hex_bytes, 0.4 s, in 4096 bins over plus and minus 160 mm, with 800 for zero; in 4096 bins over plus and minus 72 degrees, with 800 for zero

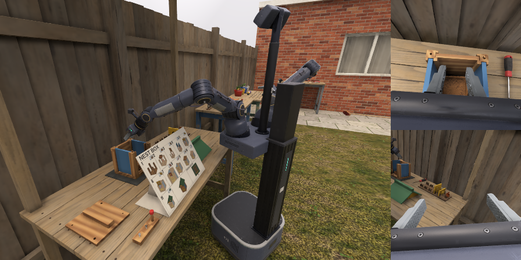R 566 236 1588, -100 7 2, -1 -35 94, 110. L -384 413 984, -66 69 30, 41 0 91, 35. Base. Camera 641, 0 35 94, 100 0 0

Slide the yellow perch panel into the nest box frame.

7F9808802800800800000843CA07FE7FD73F80FB4A800800800
